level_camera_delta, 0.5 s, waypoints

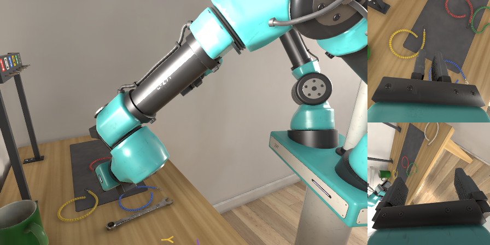R -16 194 1008, -76 60 -25, 18 56 81, 94. L -187 317 467, -57 63 52, 69 3 72, 16. Camera 397, 0 34 94, 100 1 0

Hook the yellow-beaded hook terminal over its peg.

R500500500500500500500 L439551543502497498500
